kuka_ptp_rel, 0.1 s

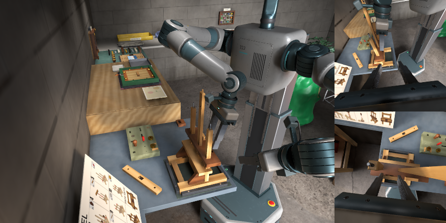R joints 105 -7 -108 100 -89 77 -54, 507 139 200, 22 -10 -97, -36 -93 1, 51. L joints 71 65 -68 90 -49 92 -84, 532 334 267, -27 -70 -66, -94 35 0, 60. Torso joints 794. Base. Camera 1054 623 759, -49 -71 -50, -81 58 -3

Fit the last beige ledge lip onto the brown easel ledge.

R: PTP_REL {A1 -0.04, A2 0.08, A3 -0.03, A4 0.17, A5 -0.22, A6 -0.14, A7 -0.03}
R: GRIP(40.8)
